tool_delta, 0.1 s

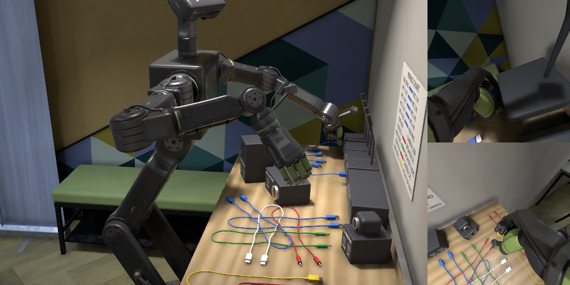R 218 504 1149, 38 84 39, 42 21 -88, 19, tips 15 30 125, 21 64 125, 4 64 125, -12 65 122, -27 67 109. L 555 766 2024, 32 95 -4, -13 1 -99, 2, tips 15 -35 105, 18 -60 109, 6 -45 62, -10 -43 56, -22 -42 50. Base. Camera 794, 0 35 94, 100 0 0

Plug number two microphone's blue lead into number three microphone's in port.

R501500501500500500501t500500500i500500500m500500500r500501500l500500500 L504503498502500494498t506477483i509533471m500501501r500500500l500500500 B500500500
